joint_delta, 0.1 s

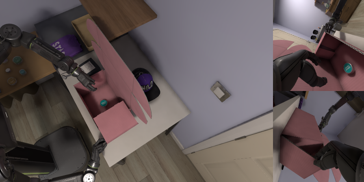R joints -14 10 20 93 124 -61 -163, 461 -263 112, 98 14 -14, -4 83 56, 0, tips 13 34 104, 21 44 106, 5 50 102, -9 36 47, -18 35 43. L joints 92 43 -115 100 113 -11 -58, 550 59 193, 42 -20 -88, -5 97 -25, 44, tips 12 -11 104, 20 -67 106, 5 -68 105, -8 -34 55, -18 -33 50. Torso joints 774. Base. Camera 532 -481 1169, 22 35 -91, 85 -52 0

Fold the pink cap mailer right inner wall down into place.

R500501500499499500499499t501519491i494484493m500500500r500499500l500500500 L627510398553489419587499t500500500i499500500m499500500r500500499l500500499 B500500500
